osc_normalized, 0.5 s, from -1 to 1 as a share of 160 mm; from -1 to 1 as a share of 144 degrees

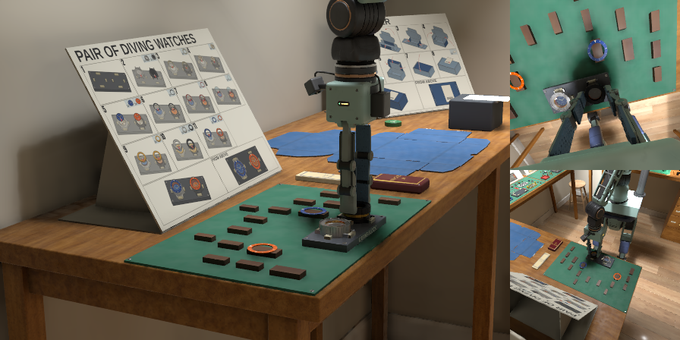R 457 -16 53, 0 -1 -100, -9 -100 1, 45. Base. Camera 89 1231 399, 39 -89 -23, -92 -39 -2

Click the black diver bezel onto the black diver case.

[-0.001, -0.002, -0.027, 0.000, 0.000, 0.000, 0.43, 0.000, 0.000, 0.000]
